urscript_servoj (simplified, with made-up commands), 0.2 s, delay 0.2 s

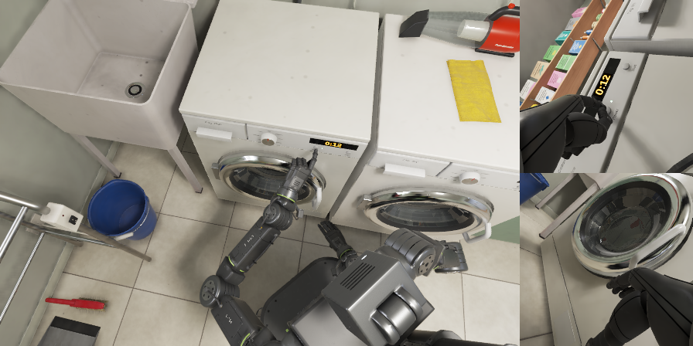R joints -33 40 -42 114 -70 -59 96, 266 -221 280, 42 -19 -89, 90 -6 43, 81, tips 13 -10 103, 18 89 104, 3 90 105, -10 89 102, -23 86 87. L joints 48 10 -65 111 -5 -24 21, 461 -205 690, 68 -64 -35, 15 60 -79, 0, tips 27 -66 79, 23 -94 101, 4 -34 53, -8 -32 49, -18 -31 46. Torso joints 310. Camera 169 156 1579, 35 -23 -91, -61 -79 -3
right: servoj([-0.5673, 0.7059, -0.7325, 1.9904, -1.2262, -1.0266, 1.6740])
right: rq_move(0)
right: set_thumb([0.013, -0.010, 0.103])
right: set_index([0.018, 0.089, 0.104])
right: set_middle([0.003, 0.090, 0.105])
right: set_ring([-0.010, 0.089, 0.102])
right: set_little([-0.023, 0.086, 0.087])
left: servoj([0.8423, 0.1761, -1.1404, 1.9340, -0.0906, -0.4203, 0.3704])
left: rq_move(255)
left: set_thumb([0.027, -0.066, 0.079])
left: set_index([0.023, -0.094, 0.101])
left: set_middle([0.004, -0.034, 0.053])
left: set_ring([-0.008, -0.032, 0.049])
left: set_little([-0.018, -0.031, 0.046])
set_torso([0.310])

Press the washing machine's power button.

right: servoj([-0.5697, 0.7080, -0.7319, 1.9921, -1.2274, -1.0268, 1.6755])
right: set_ring([-0.010, 0.090, 0.102])
right: set_little([-0.024, 0.088, 0.086])
left: servoj([0.7657, 0.3250, -1.1292, 2.1848, -0.0909, -0.5141, 0.3631])
left: set_thumb([0.028, -0.066, 0.080])
left: set_index([0.024, -0.093, 0.102])
